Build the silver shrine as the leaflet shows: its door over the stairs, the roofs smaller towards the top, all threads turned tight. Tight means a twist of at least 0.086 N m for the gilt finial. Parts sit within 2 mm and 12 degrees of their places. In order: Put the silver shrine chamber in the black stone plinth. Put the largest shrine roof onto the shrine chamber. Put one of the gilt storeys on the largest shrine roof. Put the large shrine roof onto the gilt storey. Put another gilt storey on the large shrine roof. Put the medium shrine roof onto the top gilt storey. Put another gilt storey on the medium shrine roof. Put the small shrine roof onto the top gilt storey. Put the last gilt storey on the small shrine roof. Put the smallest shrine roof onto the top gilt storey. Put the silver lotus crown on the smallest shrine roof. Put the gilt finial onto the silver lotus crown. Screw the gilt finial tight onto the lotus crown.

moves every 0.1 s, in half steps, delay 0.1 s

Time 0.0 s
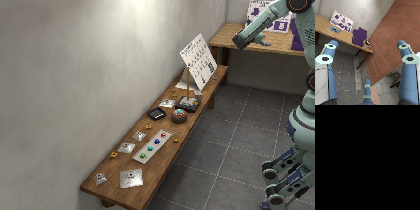C532 R645635648570507571572493431142t500418647i571541647m429541647e648570561

hold
R500494500
R498478501e500478500
R497462500e498458504
R496456501501500502500e497446505
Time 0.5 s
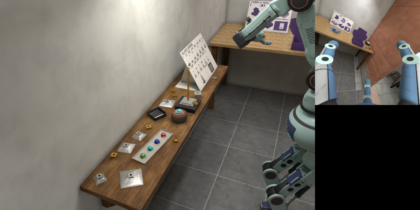C532 R645630648570507571572493431142t500418647i571541647m429541647e649566561

R496466501500500500500e493452511
R503476500e493462511
R504494499
R504502499499500498500
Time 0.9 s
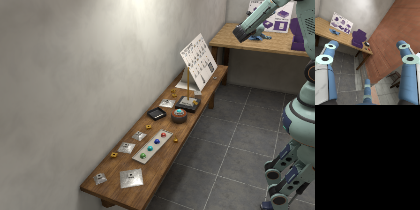C532 R645625648570507572572493431142t500418647i571541647m429541647e647558563

hold
hold
hold
R478504497507500515500t500508500i493496500m507496500
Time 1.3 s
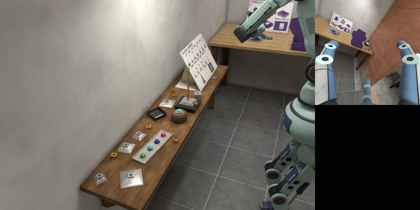C532 R645625648569508571572494431142t500418647i571541647m429541647e648558562

R464508493512500531500t500512500i490494500m510494500
R464510490515500542500t500511500i490495500m510495500
R471508492519500549500t500508499i491495499m509495499
R472506494520502553500t500506500i491495500m509495500
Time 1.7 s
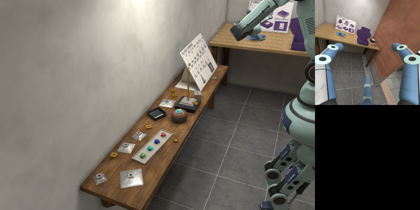C532 R637628646565521573568527432117t500433647i557533647m443533647e648558560

R472504494518504555500t500505500i491494500m509494500
R469506494517506553500t500506500i490494500m510494500
R469506494515508552500t500507500i490494500m510494500
R472506494515508552500t500508500i490494500m510494500
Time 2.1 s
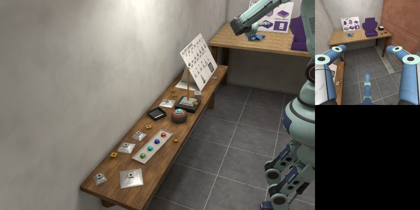C532 R630630645557536574547559435094t500440647i546526647m454526647e651556557

R472506494515510554500t500508500i490494500m510494500
R472506494514512553500t500508500i491495500m509495500
R472506494511512553500t500508500i496498500m504498500
R472506494511514553500t500508500i496498500m503498500
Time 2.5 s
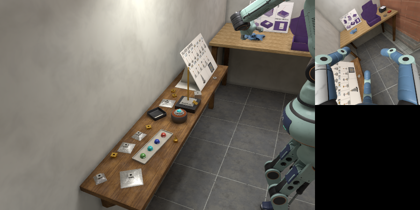C532 R624631643547550573513578439074t500450647i537521647m463521647e655555554

R472506494511516553500t500503500i498499500
R471508495510518554500t500506499i489494498m511494498
R472508494507518553500t500505500i499500500m501500500
R472506494505518552500t500505500m499501500
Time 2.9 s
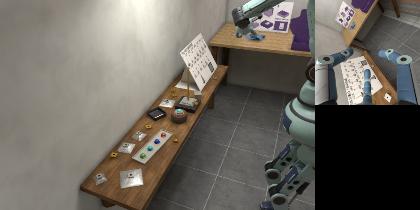C532 R618633642536560572477580445061t500456646i531518646m469518646e657554552

R472506494505520552500t500503500
R472508494503522552500t500502500
R472508494501522553500i501500500
R472508494500524551500
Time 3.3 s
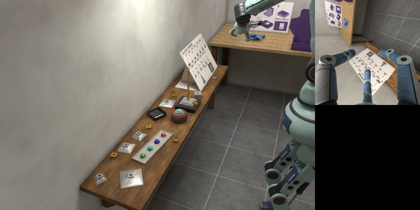C532 R611635641520570568435562456065t500460646i535520647m465520647e660553551

R472508494499524550500
R472506494497526551500
R472506494496526549500
R472508494495526548500
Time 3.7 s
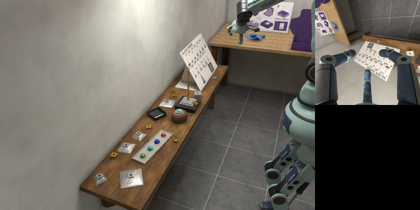C532 R604637639506577564409531471065t500460646i535520647m465520647e662552550

R472510494492526547500
R472508494490526549500
R473508496490528549500
R473508496488528546500
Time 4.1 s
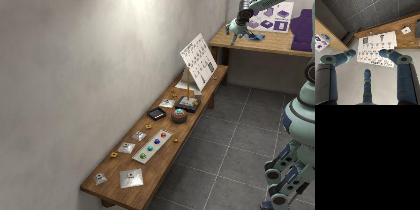C532 R597639638490580559401494492065t500460646i535520647m465520647e663552549

R472508494486528547500
R472508494485528545500
R472508494482528545500
R472508494482528545500
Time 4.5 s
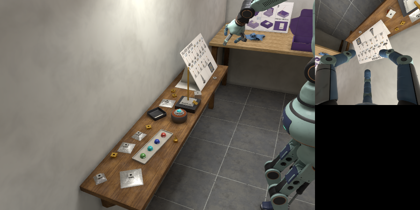C532 R591641636475581553409461516065t500460646i535520647m465520647e664552549

R472508494479528545500
R472510494478526543500
R472510494476526544500
R472508494475528543500
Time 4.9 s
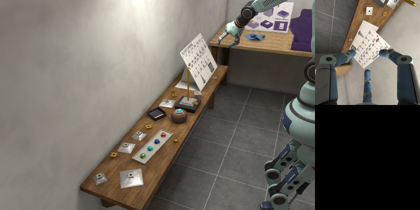C532 R584643635459578546432440542065t500460646i535520647m465520647e663552550

R475508494474526538500
R483506495485514522500
R493502498495504509500
hold
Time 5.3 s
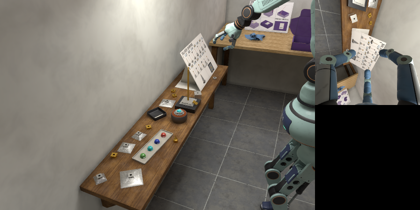C532 R581644634452576543446435554065t500460646i535520647m465520647e663552552

R500498500500500500500
hold
hold
hold
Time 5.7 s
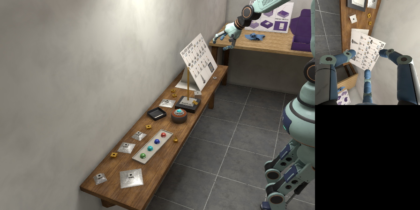C532 R581644634452576543446436554065t500460646i535520647m465520647e663552551

B506503496
B515509489
B526516482
B536522476
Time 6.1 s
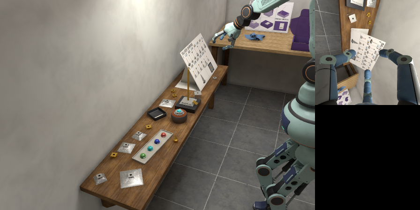C532 R577643635453576545448435556065t500460646i535520647m465520647e657552549

B545526470
B550529466
B553531464
B555532463
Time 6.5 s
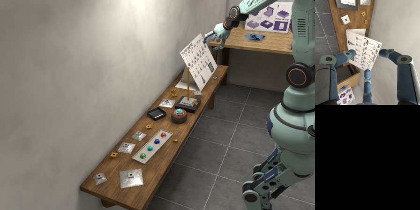C532 R564643636458576549453436561065t500460646i535520647m465520647e634552543

B554531463
B550528466
B544525470
B535521476
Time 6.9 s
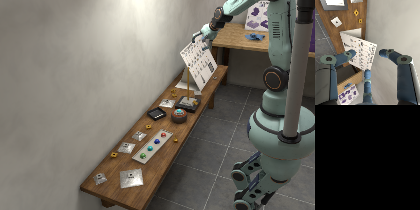C532 R548644639464577553460436565065t500460646i535520647m465520647e610552539

B526516481
B516509488
hold
hold
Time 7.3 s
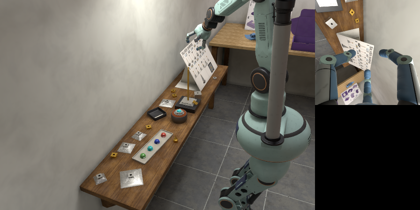C532 R545644641466577555462436567065t500460646i535520647m465520647e601552539

hold
hold
hold
hold
